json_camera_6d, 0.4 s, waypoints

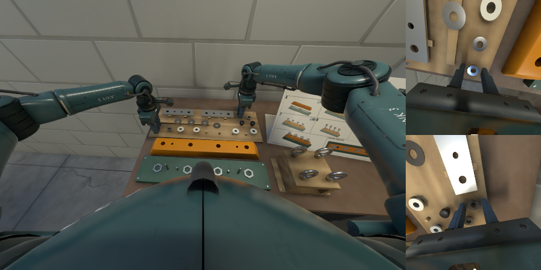R 186 -111 677, 0 62 78, 6 -78 62, 36. L -209 -34 617, 0 62 79, -5 79 -61, 36. Base. Head 0 52. Camera 1333, 0 -62 -79
{"right": {"position": [0.186, -0.111, 0.677], "rotation": [-0.998, -0.051, 0.040, 0.065, -0.783, 0.619], "gripper": 0.036}, "left": {"position": [-0.209, -0.034, 0.617], "rotation": [0.998, 0.042, -0.036, -0.055, 0.787, -0.615], "gripper": 0.036}, "base": [0.000, 0.000, 0.000], "head": [0.001, 0.907]}

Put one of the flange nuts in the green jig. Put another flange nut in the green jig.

{"right": {"position": [0.186, -0.110, 0.678], "rotation": [-0.998, -0.051, 0.040, 0.065, -0.783, 0.619], "gripper": 0.016}, "left": {"position": [-0.209, -0.033, 0.618], "rotation": [0.998, 0.049, -0.041, -0.064, 0.787, -0.614], "gripper": 0.016}, "base": [0.000, 0.000, 0.000], "head": [0.003, 0.907]}
